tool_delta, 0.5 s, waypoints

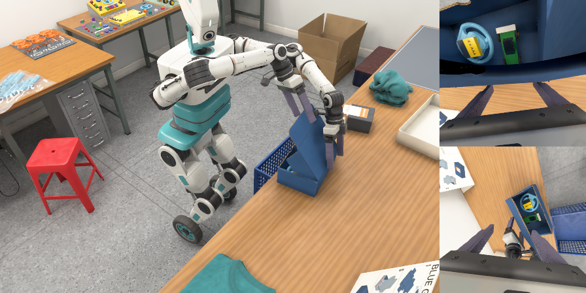R 270 758 989, 42 87 -27, -28 41 87, 105. L 422 982 976, 11 94 -31, 57 20 80, 110. Base. Camera 1058, -4 67 74, 100 6 0

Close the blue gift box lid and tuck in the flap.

R523530526500500499500 L503500502500500500499 B500500500
